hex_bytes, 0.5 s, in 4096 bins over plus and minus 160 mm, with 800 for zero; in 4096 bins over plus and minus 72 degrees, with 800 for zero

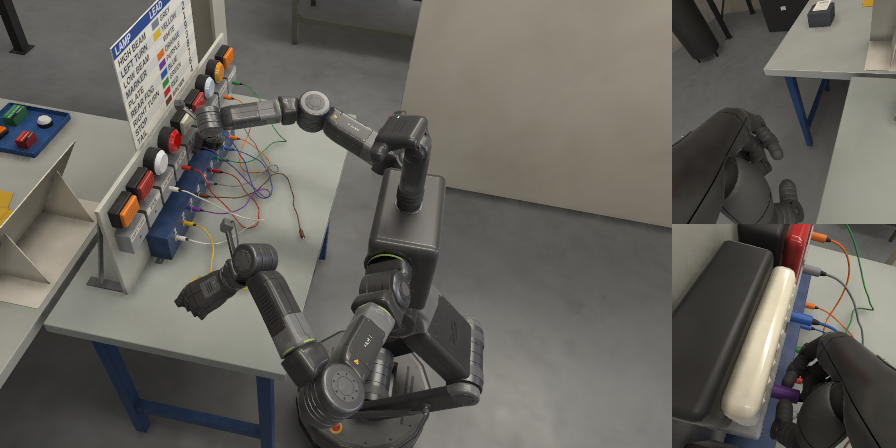R -357 1115 1324, -45 89 -6, 29 21 93, 4, tips 15 34 106, 18 60 108, 7 45 62, -10 43 56, -22 42 51. L -227 1019 691, -17 94 30, 87 0 49, 12, tips 17 -28 106, 18 -66 107, 7 -44 74, -10 -40 66, -22 -39 60. Base. Camera 1299, 6 73 68, 100 -8 0

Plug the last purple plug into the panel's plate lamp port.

65B80660B81A7EF7BFDFA81F7C88097F085E7FB8007FE8728027EB83780E7DF85B7FE7FB802800800800DEF800800800800800800800800800800800800800800800800800800
